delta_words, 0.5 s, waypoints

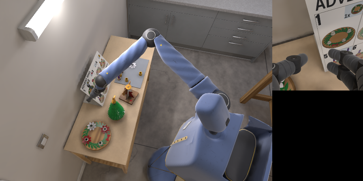R -346 1365 707, -40 89 19, 54 6 84, 40, tips 0 -32 177, 15 31 178, -15 31 178. Base. Camera 1576, 1 87 49, 100 -1 0

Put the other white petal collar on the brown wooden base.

R right 90 up 16 away 187 tipaway 7 cw 1 open 1i500500500m500500500 B500500500
